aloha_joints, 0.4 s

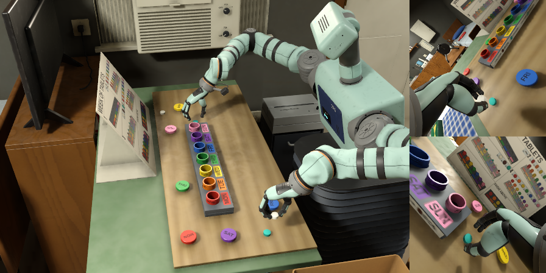R joints 81 80 -60 119 86 -81 82, 557 -234 41, -2 0 -100, 100 9 -2, 37, tips 13 14 105, 18 64 105, 4 64 105. L joints 60 125 -48 135 106 -45 42, 430 342 85, -2 1 -100, -97 23 2, 14, tips 13 -27 104, 18 -53 105, 3 -54 105. Torso joints 137. Base. Camera 734 1069 871, -13 -81 -57, -99 17 -1
[1.056, 2.179, -0.833, 2.360, 1.845, -0.782, 0.730, 0.17, 0.013, -0.027, 0.104, 0.018, -0.053, 0.105, 0.003, -0.054, 0.105, 1.417, 1.388, -1.044, 2.069, 1.502, -1.410, 1.439, 0.46, 0.013, 0.014, 0.105, 0.018, 0.064, 0.105, 0.004, 0.064, 0.105, 0.137, 0.000, 0.000, 0.000]

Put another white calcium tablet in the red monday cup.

[1.164, 1.607, -0.669, 2.205, 1.715, -1.390, 1.202, 0.00, 0.014, -0.034, 0.102, 0.017, -0.048, 0.104, 0.003, -0.051, 0.104, 1.416, 1.391, -1.043, 2.073, 1.502, -1.409, 1.439, 0.46, 0.013, 0.014, 0.105, 0.018, 0.064, 0.105, 0.004, 0.065, 0.105, 0.136, 0.000, 0.000, 0.000]
